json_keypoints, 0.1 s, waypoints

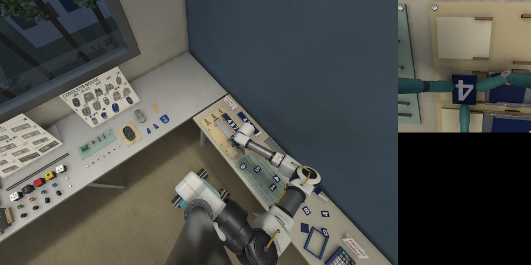R 472 56 -8, 5 -8 -100, 62 78 -3, 35, tips 0 -24 167, 21 13 167, -20 12 167. Base. Camera 21 34 1145, 26 25 -93, 69 -72 0
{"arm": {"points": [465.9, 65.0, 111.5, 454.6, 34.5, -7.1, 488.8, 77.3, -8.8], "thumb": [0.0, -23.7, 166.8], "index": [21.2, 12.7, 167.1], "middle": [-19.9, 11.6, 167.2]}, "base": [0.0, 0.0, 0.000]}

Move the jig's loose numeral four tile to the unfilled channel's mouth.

{"arm": {"points": [463.8, 64.8, 105.4, 461.5, 39.1, -13.5, 487.3, 70.4, -13.9], "thumb": [0.0, -20.3, 165.6], "index": [17.2, 8.7, 166.1], "middle": [-16.9, 9.8, 165.2]}, "base": [0.0, -0.3, 0.000]}
